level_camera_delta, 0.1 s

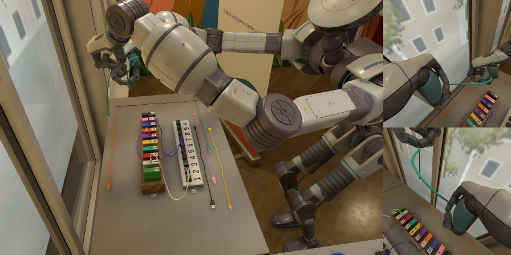R -248 570 1006, 14 95 -29, -89 -1 -46, 0, tips 24 45 134, 28 67 137, 9 55 79. L -253 433 856, 4 96 27, 96 3 -27, 0, tips 24 -49 134, 28 -65 136, 9 -56 79. Base. Camera 880, 0 61 79, 100 0 0

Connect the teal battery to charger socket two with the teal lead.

R500459523506506502500t504525484i505476482m500500500 L507515497514488496500t501489494i502510494m500500500 B500500500
